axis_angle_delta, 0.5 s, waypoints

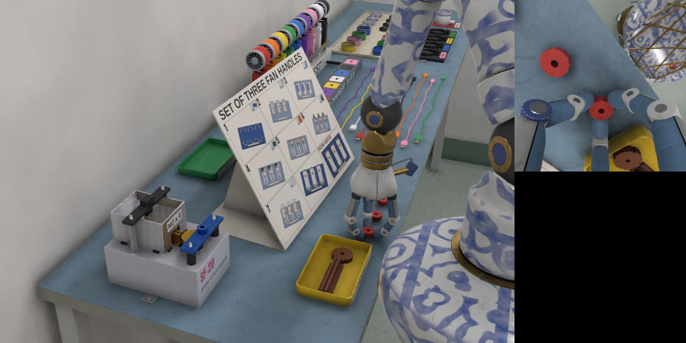R 303 -224 17, 0 0 -100, -35 94 0, 20, tips 0 -16 146, 16 9 146, -17 10 146. Base. Camera 122 797 714, 33 -81 -49, -92 -38 0

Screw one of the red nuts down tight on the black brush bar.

position: 0.1 -0.1 3.0; gripper: 0.5; thumb: 0.0 0.9 -0.4; index: -1.3 -0.7 -0.7; middle: 1.3 -0.8 -0.7
